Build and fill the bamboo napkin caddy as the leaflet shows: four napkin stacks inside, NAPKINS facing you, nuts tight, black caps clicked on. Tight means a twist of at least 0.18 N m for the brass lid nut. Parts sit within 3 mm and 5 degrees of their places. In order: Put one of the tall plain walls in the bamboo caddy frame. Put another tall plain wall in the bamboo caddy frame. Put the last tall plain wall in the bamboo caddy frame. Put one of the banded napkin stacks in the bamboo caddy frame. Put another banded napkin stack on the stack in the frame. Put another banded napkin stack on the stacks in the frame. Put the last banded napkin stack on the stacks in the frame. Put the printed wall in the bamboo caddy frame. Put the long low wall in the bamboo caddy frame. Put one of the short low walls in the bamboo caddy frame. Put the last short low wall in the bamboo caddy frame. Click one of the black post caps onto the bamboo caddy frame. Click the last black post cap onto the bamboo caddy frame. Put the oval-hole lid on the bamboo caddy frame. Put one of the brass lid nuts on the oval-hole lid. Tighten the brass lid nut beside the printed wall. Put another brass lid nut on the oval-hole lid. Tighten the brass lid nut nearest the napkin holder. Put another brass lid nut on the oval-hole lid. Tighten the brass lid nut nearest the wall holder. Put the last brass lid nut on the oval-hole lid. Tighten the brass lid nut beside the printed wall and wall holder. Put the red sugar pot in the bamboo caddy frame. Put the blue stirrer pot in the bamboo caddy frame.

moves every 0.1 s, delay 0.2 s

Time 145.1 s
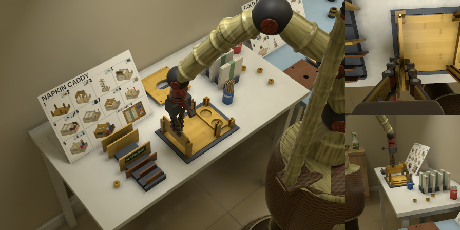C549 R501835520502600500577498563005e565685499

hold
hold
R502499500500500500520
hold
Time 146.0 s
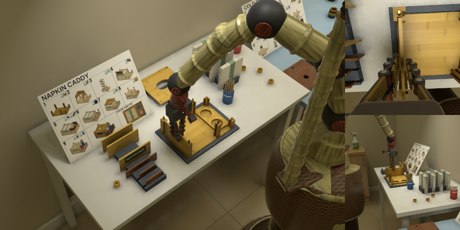C549 R502841520501600500577499564020e562688500

R500481499
R499467499500498500500
R493462500500492501500
R485465499500485500500
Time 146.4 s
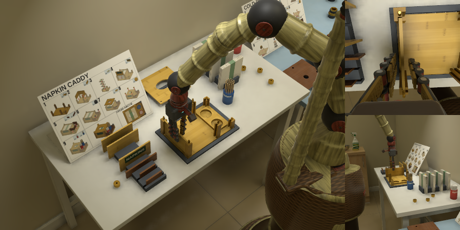C549 R502838520501600500577499564026e564686500

R476472499500477500500
R468479499500471500500
R465487499500469500500
R464491498500469500500
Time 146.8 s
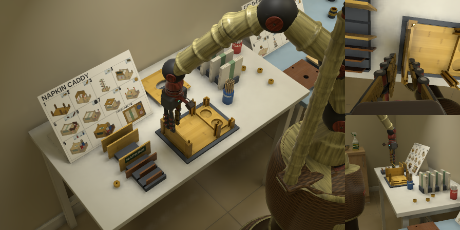C549 R495824519500600500562499579026e567681497

R464493498500469500500
R464494498500469500500
R464497498500469501500
R464500498500469501500
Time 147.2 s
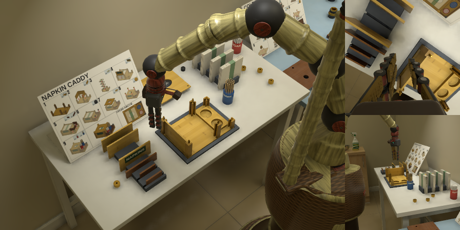C549 R479820519501600500519500598026e559686497

R464504498500469501500
R465510498500469501500
R470517498500470501500
R476524499500473501500
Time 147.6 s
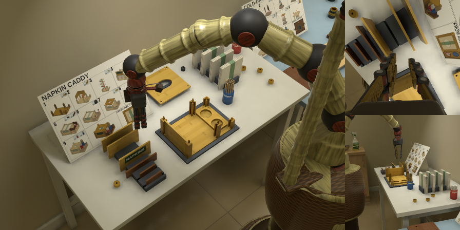C549 R462820518501600500473500596026e549695498

R483529499500481501500
R490532499500490502500
R497530499500496502500
R501525500
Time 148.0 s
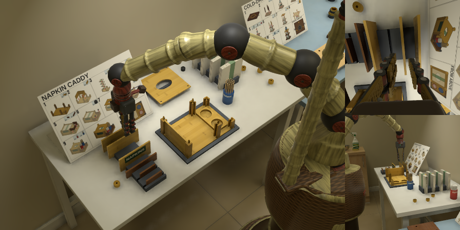C549 R451831517502600500438501579026e539708498

R502514500
hold
hold
hold
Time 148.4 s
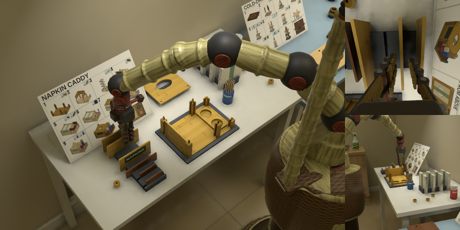C549 R449842518501600499435501576026e536715499

hold
hold
R501497499501500500474
R501496499
hold
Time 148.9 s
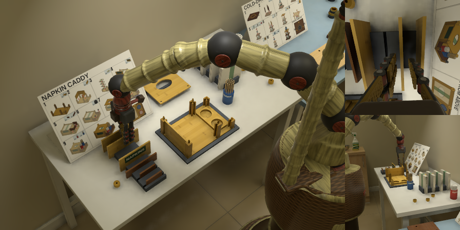C549 R449842517500600499436500577026e536715499

hold
hold
hold
hold
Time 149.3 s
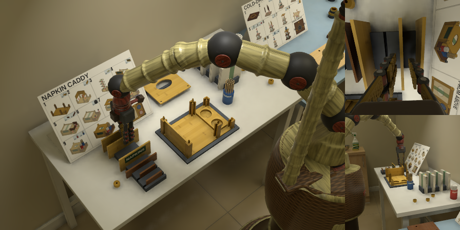C549 R449842517500600500436500577025e536715499

R502495500
R503481501
R506465503
R514453507
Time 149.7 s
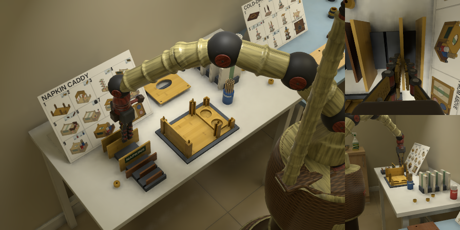C549 R449841517500600500436500577006e536714499

R524451512
R532455519
R539463523
R543471526
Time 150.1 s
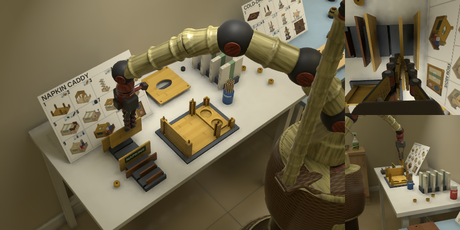C549 R455825521499600501436499576005e544702499

R546477527
R548482528500500498500
R549485529
R550489530
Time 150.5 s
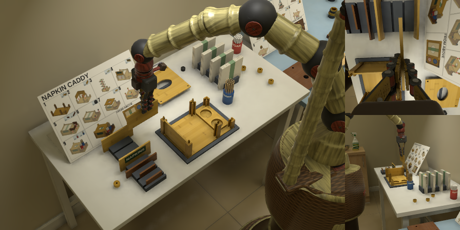C549 R472812532499600500436499576005e558687503

R550492529
R546498526
R539504522
R526511515501501498500
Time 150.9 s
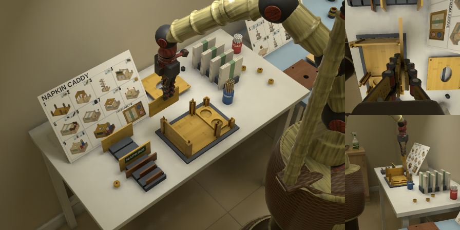C549 R493808545500600500435500576005e572679507

R514514508
R506511503
hold
hold
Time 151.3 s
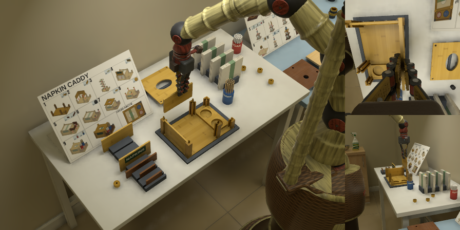C549 R504812552501600500436501577005e576678510

hold
hold
hold
R501510499500500501500
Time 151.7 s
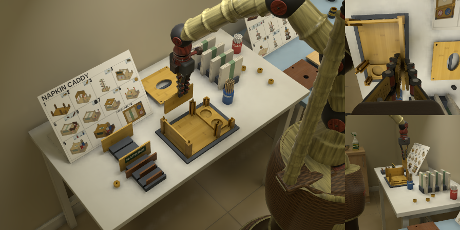C549 R504813552501600501436500577005e575678510

R502520499
R502521499
R501513500500500501500
R502506499
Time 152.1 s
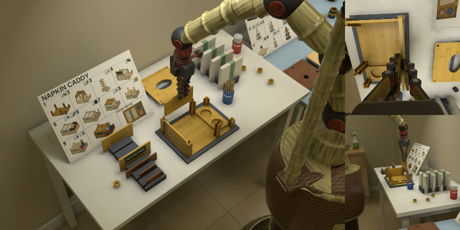C549 R505818552501600500436500577005e574680512

hold
hold
hold
R501512500
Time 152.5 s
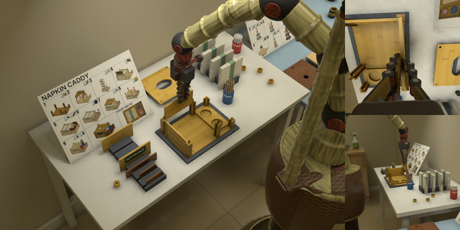C549 R504822552500600500436500577005e572682512

R501526500
R501533499
R501531499
R502525499
